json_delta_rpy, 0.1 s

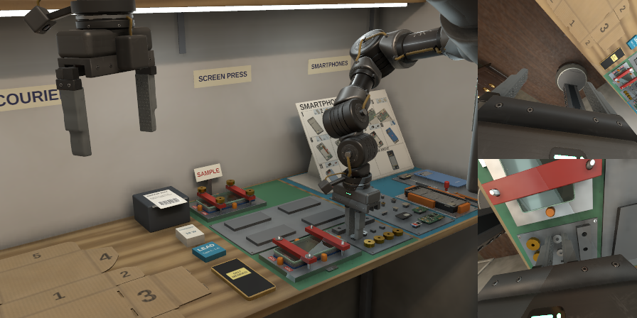R 365 -271 873, -1 0 -100, 86 -50 -1, 17. L 516 366 1258, 0 0 -100, 0 -100 0, 110. Base. Camera 133 802 1391, 43 -85 -29, -90 -44 -3

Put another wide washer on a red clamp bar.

{"right": {"position": {"x": 0.0, "y": -0.1, "z": 6.0}, "grip": 0.10}}
